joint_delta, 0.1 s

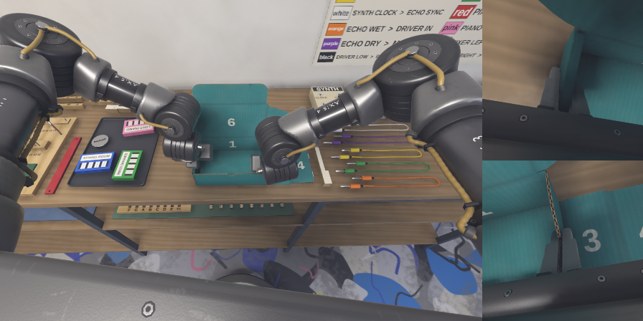R joints 92 -2 -123 107 -66 -46 13, 527 -25 32, 63 8 -77, 13 -99 0, 3. L joints 93 22 -123 116 -65 -38 9, 519 196 22, 46 6 -88, 13 -99 0, 10. Torso joints 734. Base. Head 7 55. Camera 118 8 600, 57 7 -82, 12 -99 0

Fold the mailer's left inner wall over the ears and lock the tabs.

R502500501502498500502497 L502499501503496498505498 T498 B500500500
